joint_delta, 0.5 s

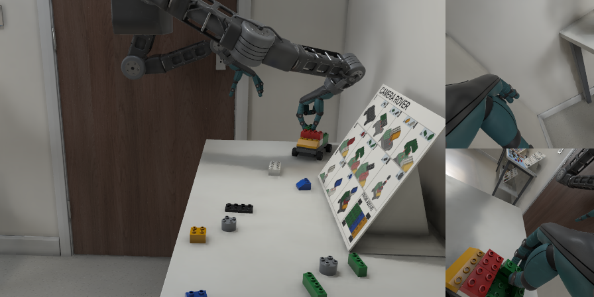R joints 57 19 -64 49 91 -101 -123, 528 -153 86, -3 3 -100, -86 51 4, 12, tips 17 32 125, 24 59 126, 7 58 126, -10 41 61. L joints -27 11 -4 139 1 -74 11, 361 232 121, 1 0 -100, -100 0 -1, 96, tips 15 12 123, 21 -106 124, 4 -106 125, -13 -107 122. Torso joints 385. Base. Camera 158 -1616 449, 6 96 -29, 100 -6 1

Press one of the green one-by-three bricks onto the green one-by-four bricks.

R498497499493498503494488t500508498i500496499m499496499r500500500 L499500500500500500500500 B500500500
